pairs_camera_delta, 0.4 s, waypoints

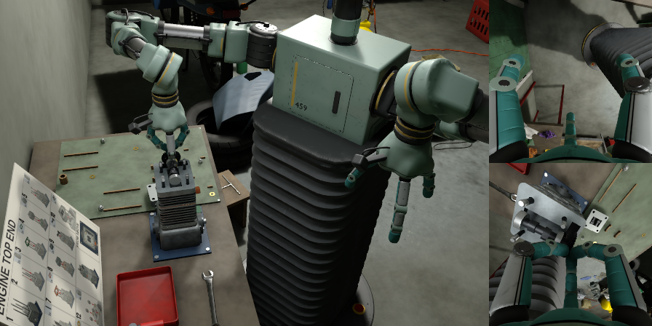R -185 -27 1176, -3 76 64, -23 -63 74, 1, tips 0 -11 133, 5 5 131, -6 5 131. L 264 70 851, -3 77 64, -78 -42 47, 142, tips 0 82 147, 71 -41 147, -71 -41 147. Base. Camera 971, 3 -77 -63

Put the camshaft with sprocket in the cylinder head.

R: position x=+0 y=+9 z=+3 rotation rx=-0.7 ry=-0.1 rz=+0.1 grip=+15 thumb thumb_x=+0 thumb_y=+21 thumb_z=-19 index index_x=-22 index_y=-15 index_z=-26 middle middle_x=+22 middle_y=-14 middle_z=-26 | L: position x=+0 y=+0 z=+0 rotation rx=+0.0 ry=+0.0 rz=+0.0 | base forward=+0 left=+0 turn_left=+0.0
